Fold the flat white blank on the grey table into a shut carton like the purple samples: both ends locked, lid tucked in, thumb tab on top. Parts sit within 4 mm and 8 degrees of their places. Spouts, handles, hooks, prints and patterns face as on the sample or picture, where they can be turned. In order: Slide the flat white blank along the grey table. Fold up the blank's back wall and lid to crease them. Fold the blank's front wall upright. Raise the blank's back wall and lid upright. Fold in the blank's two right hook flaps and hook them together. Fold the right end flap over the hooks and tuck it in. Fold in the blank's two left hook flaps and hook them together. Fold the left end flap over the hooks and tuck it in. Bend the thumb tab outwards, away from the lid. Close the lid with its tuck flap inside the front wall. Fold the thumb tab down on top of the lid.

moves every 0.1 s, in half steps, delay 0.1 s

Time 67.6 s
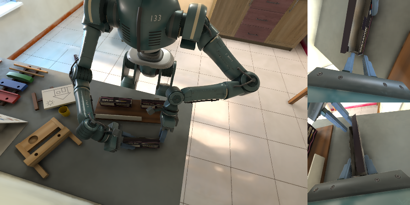C555 R487669307574567502502500400034e421636377 L518666311483586453499548588026e601613353

L488508502503500497500
L482504500504500492500
L477504500502498490500
L476506499502498490500
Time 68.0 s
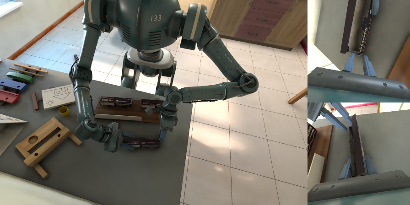C555 R487669307574568502503500400034e421635376 L517665311487587452500548588025e597614350

L479508499504498492500
L480512501504498492500
L483516501503500495500
L487520503503500497500
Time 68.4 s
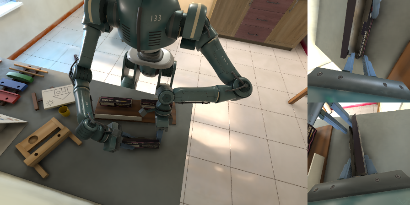C555 R487669307574568502502500400034e421635376 L514665311496588452500548588026e591616346

L491520502504502499500
L497522503504502499500
L501520502
L504520502
